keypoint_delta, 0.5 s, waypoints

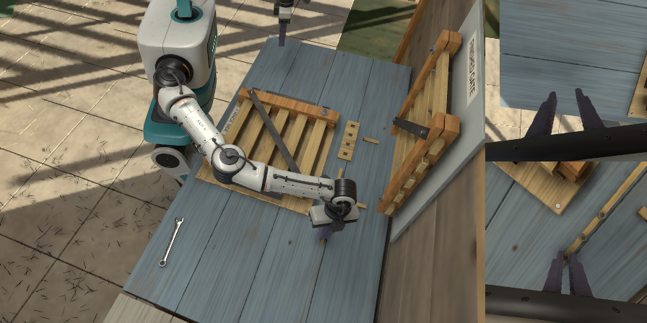R 258 1001 437, 0 100 0, 99 0 15, 12. L 173 894 1300, 0 100 0, -8 0 -100, 38. Base. Camera 1023, 0 81 58, 100 0 0

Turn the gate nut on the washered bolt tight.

R498454508513500499489500501 L525502445513500514488500483 B500500500
